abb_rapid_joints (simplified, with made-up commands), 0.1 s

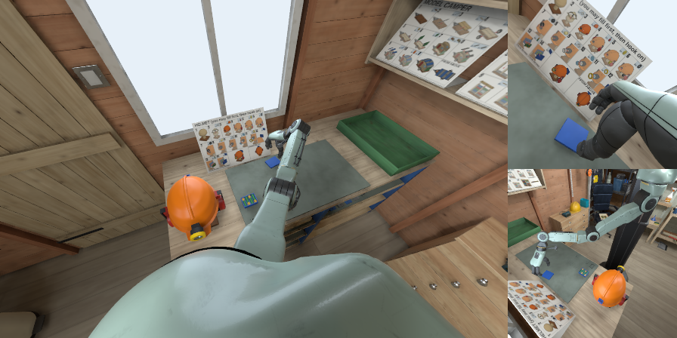R joints 56 50 49 30 -77 -56, 583 -546 116, 0 0 -100, 100 -3 0, 73, tips 19 10 149, 30 102 149, 8 103 150, -13 48 80. Torso joints 630. Base. Head -36 52. Camera 91 -45 824, 50 -36 -78, -59 -81 0
MoveAbsJ [56.0,49.8,48.9,30.3,-77.0,-55.6], v10, fine, tool0;
g_MoveTo 73.5;
Set_thumb [19.5,10.1,149.0];
Set_index [30.3,102.5,149.5];
Set_middle [8.0,102.8,149.9];
Set_ring [-13.5,48.4,79.6];
Set_torso [629.8];
Set_base [0.0,0.0,0.0];
Set_head [-35.9,51.7];

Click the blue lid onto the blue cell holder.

MoveAbsJ [56.0,50.0,49.5,30.2,-77.6,-55.3], v200, fine, tool0;
g_MoveTo 73.3;
Set_thumb [19.6,9.8,149.0];
Set_middle [8.0,102.4,150.0];
Set_ring [-13.5,48.4,79.8];
Set_torso [604.4];
Set_base [-0.2,0.0,0.0];
Set_head [-35.7,51.7];
